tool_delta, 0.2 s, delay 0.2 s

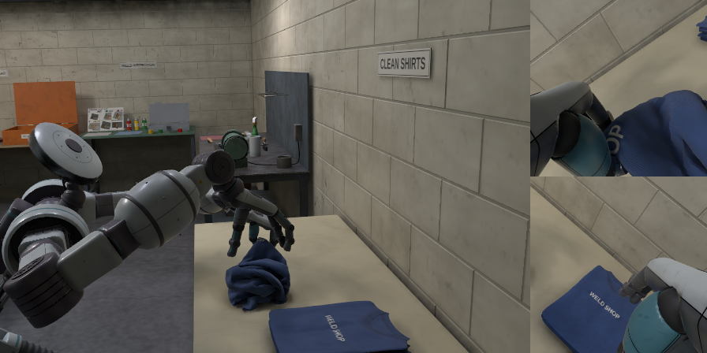R -29 457 1236, 0 100 0, 94 0 34, 119, tips 21 -14 152, 30 130 154, 6 130 155. L -17 660 1733, 6 100 1, -99 6 -13, 3, tips 21 -42 153, 29 -66 155, 7 -65 155. Base. Camera 774, -1 22 98, 100 3 0

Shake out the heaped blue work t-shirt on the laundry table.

R500500501 L505506426509501503497t505464485i500524489m500512494 B500500500
